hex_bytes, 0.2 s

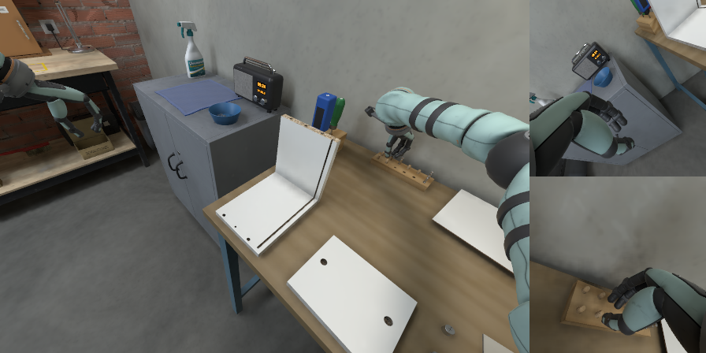R 430 383 542, 0 100 0, 97 0 25, 15, tips 13 25 104, 20 53 105, 5 54 105. L -386 254 409, 0 100 0, -58 0 -82, 18, tips 13 -24 105, 20 -55 105, 6 -55 105. Base. Head -14 32. Camera 441, 3 68 73, 100 -4 0

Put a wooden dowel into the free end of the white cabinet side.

80E7FD801800800800CE8800800800800800800800800800800800800800800800C7B800800800800800800800800800800800800800800
